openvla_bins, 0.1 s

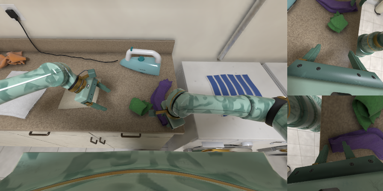R 109 116 547, -5 45 89, -37 -84 40, 45. L -177 17 534, 57 43 70, -1 85 -52, 89. Base. Head 0 58. Camera 1460, 0 -53 -85

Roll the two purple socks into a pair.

129 129 130 128 128 128 105 128 128 128 128 128 128 207 128 128 128 128 128
